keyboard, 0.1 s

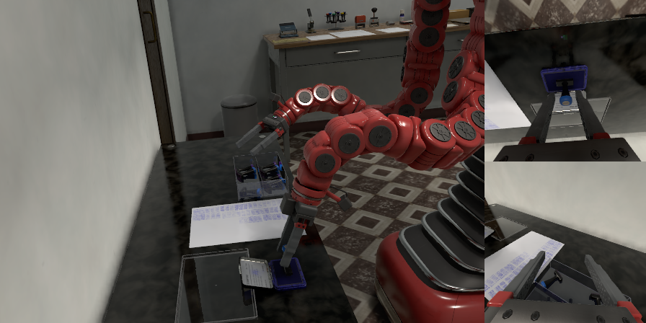R -25 453 1237, -79 42 -44, -48 0 87, 80. L 42 540 790, -37 93 -3, 7 0 -100, 41. Camera 1075, -3 37 93, 100 9 0

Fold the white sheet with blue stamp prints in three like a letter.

-
